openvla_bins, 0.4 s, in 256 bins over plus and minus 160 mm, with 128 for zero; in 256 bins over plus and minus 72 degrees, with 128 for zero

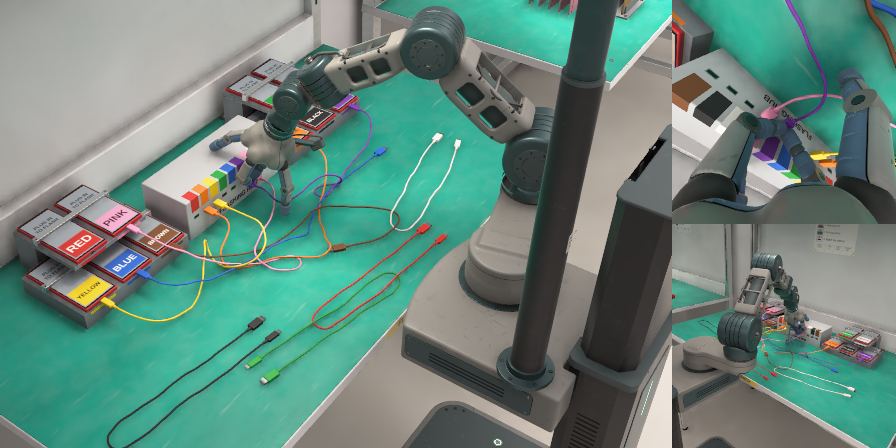R -175 -95 1874, -39 54 75, -55 51 -66, 0, tips 0 -9 155, 97 0 156, 0 8 156, -98 0 156. Base. Camera 1201, 0 -77 -64

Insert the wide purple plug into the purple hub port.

127 129 126 138 139 126 0 128 128 128 128 128 128 128 128 128 128 128 128 128 128 128
